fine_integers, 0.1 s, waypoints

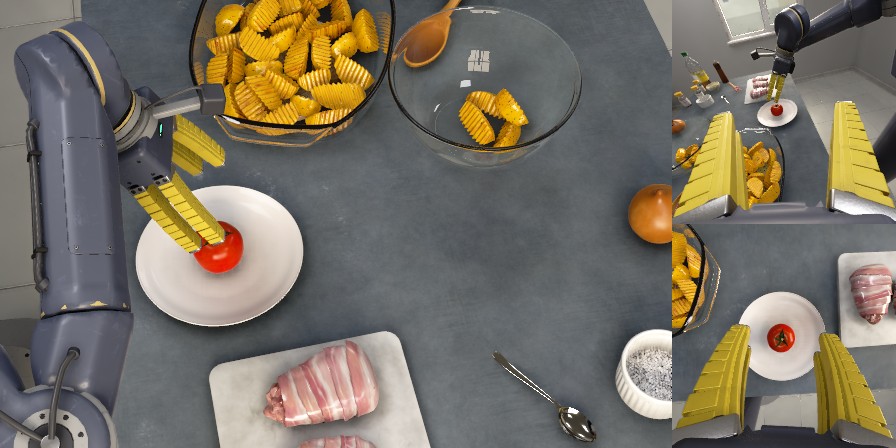R 492 -210 125, 45 -5 -89, -10 -99 0, 83. L 457 106 272, -8 -97 -21, -99 10 -6, 110. Camera 536 -906 1076, 8 56 -83, 99 -15 -1
49190,-21047,12531,30287,-1538,7253,8253,45703,10552,27207,12581,-14590,10837,11012

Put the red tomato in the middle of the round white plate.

done
